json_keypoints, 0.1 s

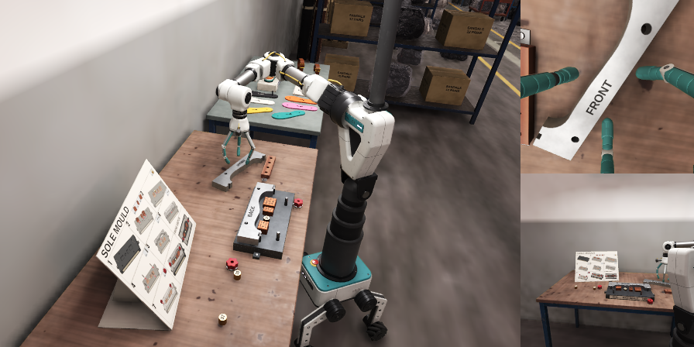R 412 -317 61, 0 1 -100, 63 -78 -1, 77, tips 0 -45 199, 39 22 200, -39 23 199. Base. Camera 876 993 900, -34 -77 -55, -93 36 7
{"arm": {"points": [411.9, -318.3, 181.3, 381.5, -279.6, 61.6, 442.5, -355.3, 61.1], "thumb": [0.0, -44.7, 199.4], "index": [39.3, 22.4, 199.8], "middle": [-38.9, 22.8, 199.3]}, "base": [0.0, 0.0, 0.000]}

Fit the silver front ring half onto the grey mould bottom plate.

{"arm": {"points": [411.8, -323.0, 178.7, 381.7, -285.5, 58.5, 442.2, -361.3, 58.8], "index": [39.6, 22.8, 199.8], "middle": [-38.7, 22.8, 199.3]}, "base": [0.0, -0.2, 0.000]}
